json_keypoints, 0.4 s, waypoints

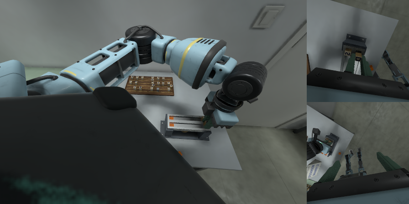R 402 -158 394, 0 0 -100, 0 -100 0, 110. L 452 64 114, 0 0 -100, -70 -72 0, 17. Base. Head 50 51. Camera 173 58 476, 41 48 -78, 76 -65 0
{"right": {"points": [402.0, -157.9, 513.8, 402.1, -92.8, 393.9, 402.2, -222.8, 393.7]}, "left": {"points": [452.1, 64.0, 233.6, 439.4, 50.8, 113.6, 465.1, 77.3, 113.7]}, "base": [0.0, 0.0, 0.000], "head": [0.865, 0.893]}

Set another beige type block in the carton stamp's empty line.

{"right": {"points": [402.0, -158.0, 513.9, 402.1, -92.8, 394.0, 402.2, -222.8, 393.8]}, "left": {"points": [451.6, 63.9, 230.5, 444.7, 56.8, 110.4, 458.7, 71.1, 110.5]}, "base": [-0.1, 0.0, 0.000], "head": [0.863, 0.892]}
